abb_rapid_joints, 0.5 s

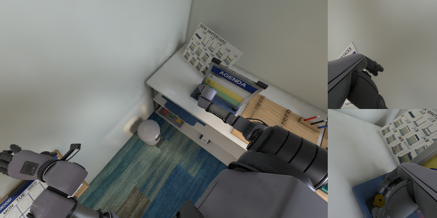R joints -16 36 86 0 -52 68, 357 -580 40, -2 -1 -100, 61 -80 0, 30, tips 15 22 124, 22 68 126, 5 67 125, -11 40 61, -27 38 55. L joints 9 5 132 149 66 -149, 560 273 397, 65 28 -71, -57 -45 -69, 96, tips 15 12 123, 26 -105 124, 5 -106 125, -16 -106 122, -40 -102 103. Torso joints 579. Base. Camera 202 -42 869, 29 -28 -92, -70 -71 0
T_ROB_R: MoveAbsJ [-16.0,35.7,86.2,-0.1,-52.2,68.1], vmax, fine, tool0;
T_ROB_R: g_MoveTo 30.3;
T_ROB_R: Set_thumb [14.8,22.3,124.4];
T_ROB_R: Set_index [22.3,67.9,125.5];
T_ROB_R: Set_middle [5.0,67.4,125.3];
T_ROB_R: Set_ring [-11.4,39.8,61.1];
T_ROB_R: Set_little [-27.2,38.1,55.4];
T_ROB_L: MoveAbsJ [8.8,4.5,131.8,149.0,66.3,-149.0], vmax, fine, tool0;
T_ROB_L: g_MoveTo 96.0;
T_ROB_L: Set_thumb [15.0,12.0,123.1];
T_ROB_L: Set_index [25.9,-105.4,124.4];
T_ROB_L: Set_middle [5.0,-106.2,125.3];
T_ROB_L: Set_ring [-16.1,-106.3,121.7];
T_ROB_L: Set_little [-39.7,-102.0,103.2];
Set_torso [579.0];
Set_base [0.0,0.0,0.0];

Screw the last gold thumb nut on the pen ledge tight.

T_ROB_R: MoveAbsJ [-22.0,45.2,86.5,29.0,-30.9,26.7], vmax, fine, tool0;
T_ROB_R: g_MoveTo 8.7;
T_ROB_R: Set_thumb [16.5,42.3,119.9];
T_ROB_R: Set_index [21.5,58.7,123.4];
T_ROB_R: Set_middle [5.0,57.4,122.7];
T_ROB_R: Set_ring [-11.5,39.7,65.2];
T_ROB_R: Set_little [-27.1,37.8,58.4];
T_ROB_L: MoveAbsJ [8.7,4.4,131.8,148.8,66.2,-149.1], vmax, fine, tool0;
Set_base [-0.1,0.0,0.0];
